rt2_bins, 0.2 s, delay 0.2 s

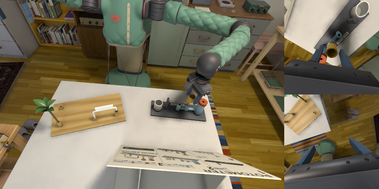R 654 -312 402, 0 0 -100, 0 -100 0, 110. L 710 470 135, 0 1 -100, -87 -49 -1, 52. Camera 1210 258 713, -63 -4 -77, -14 99 6

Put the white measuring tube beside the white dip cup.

0 128 128 128 128 128 128 0 135 101 138 128 128 125 135
